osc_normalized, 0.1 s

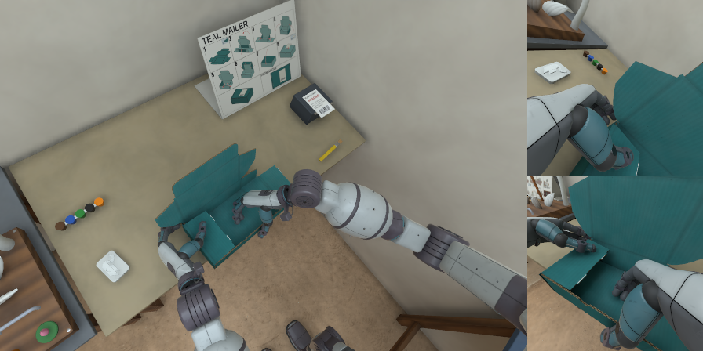R 572 -59 34, -29 38 -88, 94 27 -20, 67, tips 22 11 153, 30 99 154, 8 99 152. L 674 99 70, 49 -75 -45, -74 -63 25, 65, tips 31 -16 153, 30 -101 154, 6 -101 154. Base. Camera 456 173 950, 22 -37 -90, -62 -76 16

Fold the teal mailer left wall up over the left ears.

[0.000, 0.000, 0.000, 0.000, 0.000, 0.000, -0.12, 0.000, 0.000, 0.000, 0.000, 0.000, 0.000, 0.000, 0.000, 0.000, -0.008, 0.008, -0.001, 0.046, 0.018, 0.088, -0.24, -0.011, 0.009, -0.002, 0.000, 0.000, 0.000, 0.000, 0.000, 0.000, 0.000, 0.000, 0.000]
